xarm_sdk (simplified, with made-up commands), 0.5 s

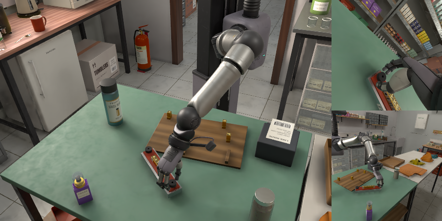R 329 -658 48, 0 1 -100, 14 -99 -1, 31, tips 12 18 104, 20 62 106, 5 61 105, -9 34 55. Base. Camera 800 -1006 749, -65 47 -59, 62 79 -5
arm.set_servo_cartesian([329.5, -658.2, 48.1, -179.4, -0.1, 8.1])
arm.set_gripper_position(328)
arm.move_thumb(12.4, 17.7, 104.3)
arm.move_index(19.6, 61.5, 105.7)
arm.move_middle(4.7, 61.2, 105.2)
arm.move_ring(-8.7, 33.8, 55.0)
base.move(0.0, 0.0, 0.0)

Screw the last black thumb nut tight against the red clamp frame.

arm.set_servo_cartesian([330.7, -657.0, 43.3, -179.8, 0.2, 52.6])
arm.set_gripper_position(335)
arm.move_thumb(12.6, 18.4, 104.3)
arm.move_index(19.5, 61.5, 105.8)
arm.move_middle(4.7, 62.0, 105.2)
arm.move_ring(-8.7, 33.8, 55.1)
